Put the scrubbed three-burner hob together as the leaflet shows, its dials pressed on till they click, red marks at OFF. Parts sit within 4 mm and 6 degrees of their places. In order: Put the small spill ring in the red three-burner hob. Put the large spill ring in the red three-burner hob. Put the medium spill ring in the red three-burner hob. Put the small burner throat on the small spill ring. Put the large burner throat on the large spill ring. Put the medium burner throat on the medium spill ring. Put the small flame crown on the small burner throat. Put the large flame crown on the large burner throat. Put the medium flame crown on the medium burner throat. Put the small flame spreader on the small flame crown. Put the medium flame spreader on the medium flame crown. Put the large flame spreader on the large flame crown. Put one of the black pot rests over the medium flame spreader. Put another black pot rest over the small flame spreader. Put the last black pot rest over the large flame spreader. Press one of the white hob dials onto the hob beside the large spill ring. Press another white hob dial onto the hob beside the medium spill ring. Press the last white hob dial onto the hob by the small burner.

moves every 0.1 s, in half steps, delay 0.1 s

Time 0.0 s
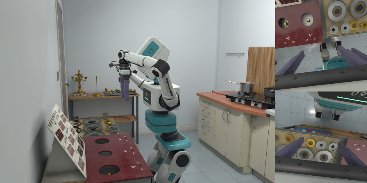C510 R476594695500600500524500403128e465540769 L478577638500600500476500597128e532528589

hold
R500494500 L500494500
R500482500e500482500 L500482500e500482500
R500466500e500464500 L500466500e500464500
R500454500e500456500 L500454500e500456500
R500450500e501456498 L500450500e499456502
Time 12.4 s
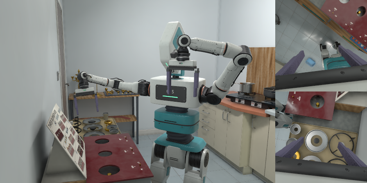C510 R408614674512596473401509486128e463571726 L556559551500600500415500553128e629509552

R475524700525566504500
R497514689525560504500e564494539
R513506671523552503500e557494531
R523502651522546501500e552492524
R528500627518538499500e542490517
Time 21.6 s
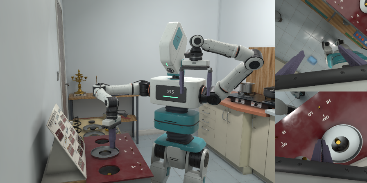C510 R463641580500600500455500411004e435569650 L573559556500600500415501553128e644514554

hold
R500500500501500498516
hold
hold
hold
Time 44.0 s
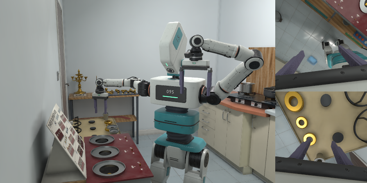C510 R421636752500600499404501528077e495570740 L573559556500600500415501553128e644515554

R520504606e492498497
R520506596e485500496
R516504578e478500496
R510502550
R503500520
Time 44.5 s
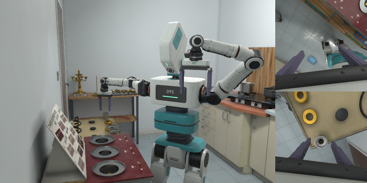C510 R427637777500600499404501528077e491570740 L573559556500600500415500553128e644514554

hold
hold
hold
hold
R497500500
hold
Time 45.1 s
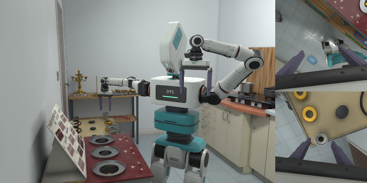C510 R427637778500600500404500528077e491570739 L573559556500600500415501553128e644515554

hold
R498500499
hold
R500504500
R500522500
R502540501
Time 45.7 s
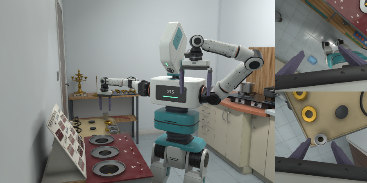C510 R426639778500600500404500528077e490571739 L573559556500600500415501553128e644514554

R502542501
R500534500
R500518500
hold
hold
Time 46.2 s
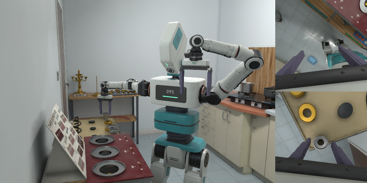C510 R426646778500600500404500528077e490574739 L573559556500600500415501553128e644515554

R500500500500500500473
hold
hold
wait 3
R500496500
R500482500
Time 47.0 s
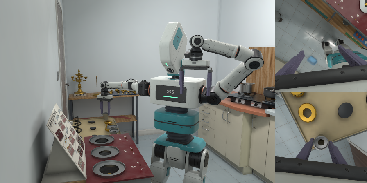C510 R426646778500600500404500528056e490574739 L573559556500600500415501553128e644515554

R500468500
R501460498
R501460498
R500476500
R500492500
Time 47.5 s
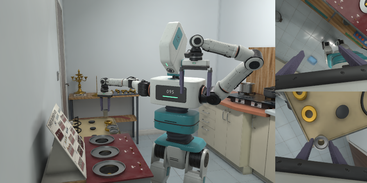C510 R426637778500600500404500528056e491570739 L573559556500600500415501553128e644514554

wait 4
R502500501
hold
hold
hold
R495496474
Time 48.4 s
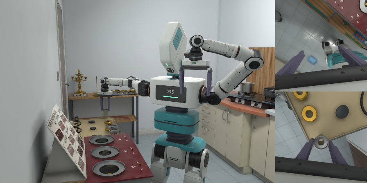C510 R426637779500600500404500528056e491569739 L573559556500600500415501553128e644515554

R487492442e519504505
R480488417
R477488402
R477488392
R481486390e503504500
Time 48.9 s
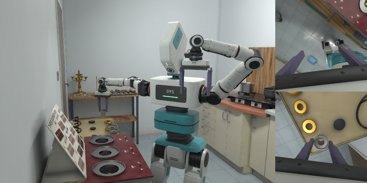C510 R423635762500600501404500528056e495569740 L573559556500600500415501553128e644514554

R488486390
R497488389
R504488390
R508486390e494500498
R512486389e491504498
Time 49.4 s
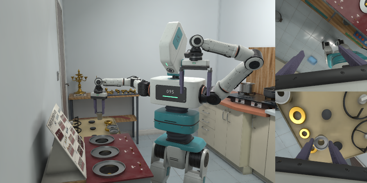C510 R420632732500600501404500528056e495568740 L573559556501600500415501553128e644514554

R515488388e482500497
R518488391e476498495
R520488392e468500493
R520486392
R520488392
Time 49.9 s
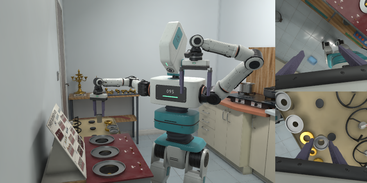C510 R425629702500600501404500528056e490568739 L573559556500600500415501553128e644514554

R521488390
R523488391e438500473
R523486391e433506469
R521486393
R523488391
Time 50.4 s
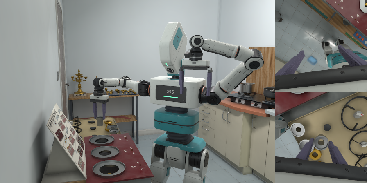C510 R431625669500600500404500528056e469567730 L573559556500600500415501553128e644514554

R524490393
R523488391
R523490391
R524492393
R523494391
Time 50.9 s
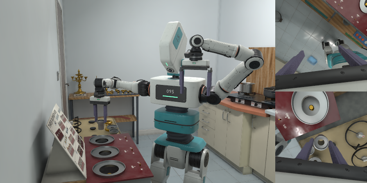C510 R437623642500600501404500528056e452567714 L573559556500600500415501553128e644514554

R523494391
R523496391
R523496391
R524498393e470500391 Le500502500
R524498393e480498391
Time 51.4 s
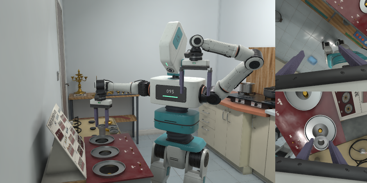C510 R444621609501600501404500528056e435568679 L573559556500600500415501553128e644514554

R521496393e490498391
R523498391e499494393
R523498391e506498394
R523502391e516498394
R522512399
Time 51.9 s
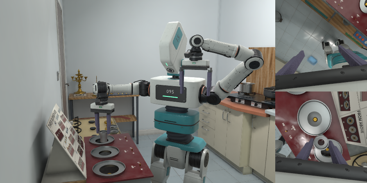C510 R450621582501600501404500528056e434568654 L573559556501600500415501553128e644514554

R518524418
R511538443
R503546472
R498550493
R499550502
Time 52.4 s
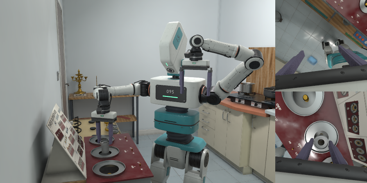C510 R454630563500600500404500528056e439571636 L573559556500600500415501553128e644514554

R499544502
R500534500
R500524500
R500512500
hold
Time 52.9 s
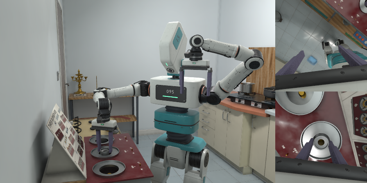C510 R454640563500600500404500528056e439575637 L573559556500600500415501553128e644514554

hold
R500500500500500500518
hold
hold
hold
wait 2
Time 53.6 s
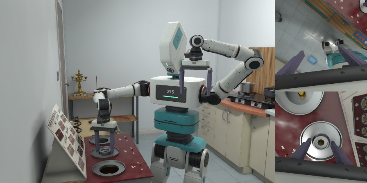C510 R454640563500600500404500528074e439575637 L573559556500600500415501553128e644514554

R500496500500500500526
R499478502
R499456504
R497448523
R495454549
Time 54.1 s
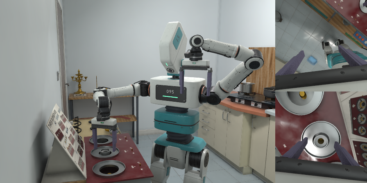C510 R454636563500600500404500528100e439573637 L573559556500600500415501553128e644514554

R492466577500502500500
R489478597
R487486606
R489490607
R489494607501502498500
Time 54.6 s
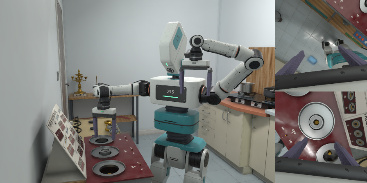C510 R452627585499600499404500529100e434570658 L573559556500600500415500553128e644514554

R489494607
R489494607503502500500
R488494604
R489494587
R492496567
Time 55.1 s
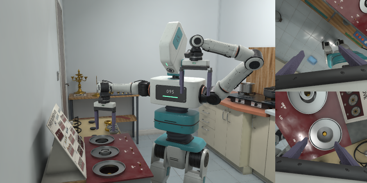C510 R448625616499600499405500531100e439568692 L573559556500600500415500553128e644514554

R495498536
hold
hold
hold
B500500501
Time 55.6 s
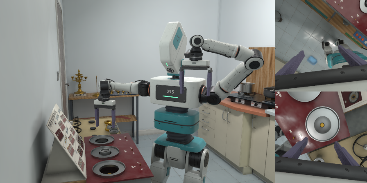C510 R447624623500600500405500531100e441568697 L573559556500600500415500553128e644514554

B500500508
B500500520
R501500498 B500500535
L503500500 B500500548
R501500498 B500500558
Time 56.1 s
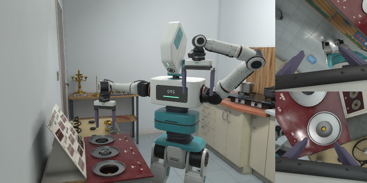C510 R449624613500600500403500523100e436568684 L580559556501600500411501546128e653514562

B500500565
B500500570
B500500572
L502500501 B500500571
B500500567
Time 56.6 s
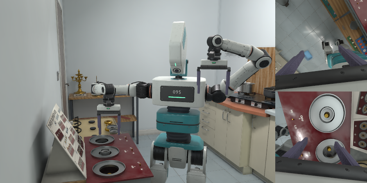C510 R459624586500600500400500500100e430568655 L600559561500600500403500525128e668514581

R500500500 L500500500 B500500559
B500500549
B500500537
R499500502 B500500524
L498500499 B501500510
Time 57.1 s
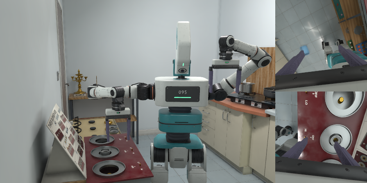C510 R474624565500600500402500479100e431568626 L616559570500600500400500504128e679515603

R499500502 B508500501
B522500498
B537500499
L499502492 B549500500
B555500500
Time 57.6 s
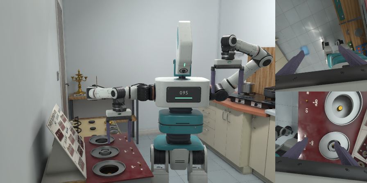C510 R474624556500600499402500478100e431568615 L617559562501600499400501502128e679514596

B556500500
B553500500
B545500500
B532500500
B517500500
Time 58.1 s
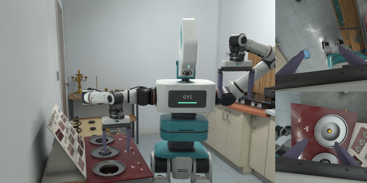C510 R474625524500600500402500478100e430568583 L616559530501600500400501502128e678514564

B504500498
R499498504 B498500491
B498500480
B500500469
R498502499 B501500459
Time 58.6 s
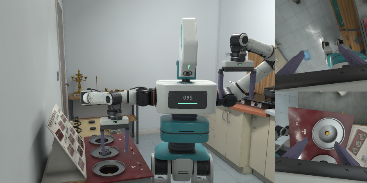C510 R471624525500600500402500481100e429568586 L614559528500600500400500505128e677514560

R499500502 L498500499 B501500450
R499500502500502500500 B500500442
R499500502 B500500435
B500500430
B500500426
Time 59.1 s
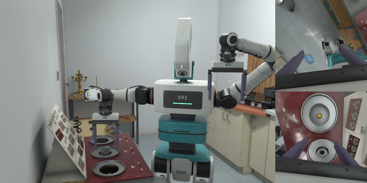C510 R456624549500600500400500504100e430568622 L596559519501600500404501528128e663514534

B500500423
B500500422
B500500422
B500500423
B500500427
